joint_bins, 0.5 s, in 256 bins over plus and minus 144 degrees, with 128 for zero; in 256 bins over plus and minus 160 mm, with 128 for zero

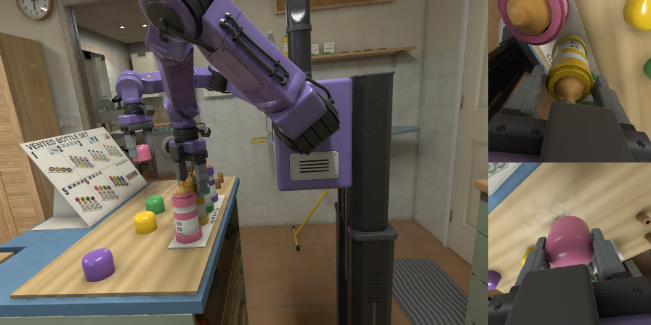R joints 121 18 64 75 91 102 -139, 560 -80 195, 0 0 -100, -42 -91 0, 56. L joints 142 28 51 128 -36 -71 150, 354 83 123, 0 0 -100, 84 -55 0, 66. Torso joints 730. Base. Camera 137 784 344, 10 -97 -23, -99 -8 -8

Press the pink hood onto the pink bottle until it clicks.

128 128 128 128 128 128 128 125 128 128 128 128 128 128 128 82 128 128 128 128
